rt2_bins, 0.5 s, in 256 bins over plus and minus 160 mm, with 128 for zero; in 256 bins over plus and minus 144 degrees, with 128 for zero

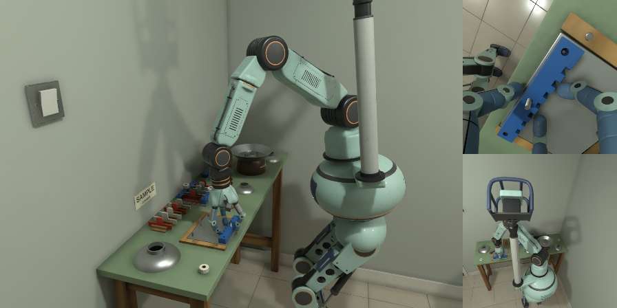R 342 304 28, -10 -2 -99, 99 -11 -10, 46, tips 0 -32 147, 26 16 146, -26 15 146. Base. Camera 126 1280 634, 19 -92 -33, -98 -19 -2

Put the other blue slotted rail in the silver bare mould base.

0 143 101 154 128 128 128 172 128 128 128 128 128 128 128 128 128 128 128 128
